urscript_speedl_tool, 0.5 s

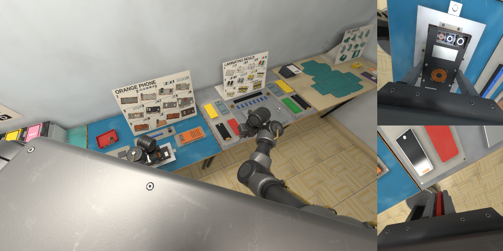R 328 701 345, 0 100 0, 99 0 11, 16. L -212 813 259, 0 100 0, -38 0 93, 79. Base. Camera 842, 0 86 51, 100 0 0

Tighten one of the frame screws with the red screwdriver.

speedl(in_tool([0.000, 0.000, 0.000, 0.00, 0.00, 0.00]), a=5) # right
rq_move(254) # right
speedl(in_tool([0.000, 0.000, -0.018, 0.00, 0.00, 0.00]), a=5) # left
rq_move(37) # left
set_base([0.000, 0.000, 0.000])
